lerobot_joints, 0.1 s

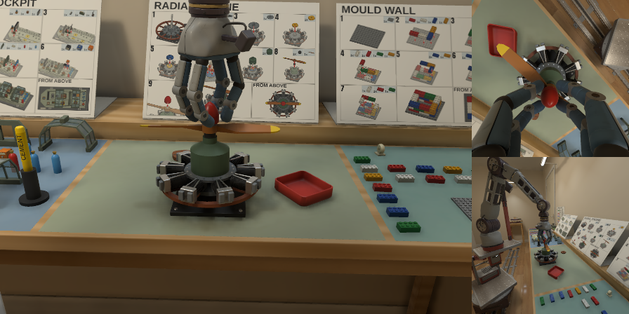R joints -25 21 114 0 44 -163, 725 207 159, 0 0 -100, -99 -14 0, 18, tips 19 -17 147, 18 17 147, -18 16 147, -18 -17 147. Torso joints 393. Base. Camera 390 -319 355, 55 74 -40, 81 -59 2
{"j1.pos": -25.2, "j2.pos": 21.5, "j3.pos": 114.5, "j4.pos": 0.3, "j5.pos": 43.9, "j6.pos": -163.3, "grip.pos": 14, "thumb_x.pos": 18.8, "thumb_y.pos": -17.1, "thumb_z.pos": 146.8, "index_x.pos": 18.4, "index_y.pos": 17.0, "index_z.pos": 146.6, "middle_x.pos": -18.4, "middle_y.pos": 16.4, "middle_z.pos": 146.9, "ring_x.pos": -18.4, "ring_y.pos": -17.0, "ring_z.pos": 146.6, "t1.pos": 392.9, "forward.pos": 0.0, "left.pos": 0.0, "turn_left.pos": 0.0}

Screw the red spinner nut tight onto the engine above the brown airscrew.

{"j1.pos": -25.2, "j2.pos": 21.5, "j3.pos": 114.4, "j4.pos": 0.3, "j5.pos": 44.0, "j6.pos": -164.0, "grip.pos": 14, "thumb_x.pos": 18.8, "thumb_y.pos": -16.0, "thumb_z.pos": 146.8, "index_x.pos": 18.4, "index_y.pos": 16.0, "index_z.pos": 146.6, "middle_x.pos": -18.4, "middle_y.pos": 16.3, "middle_z.pos": 146.8, "ring_x.pos": -18.4, "ring_y.pos": -15.9, "ring_z.pos": 146.7, "t1.pos": 392.9, "forward.pos": -0.1, "left.pos": 0.1, "turn_left.pos": 0.0}
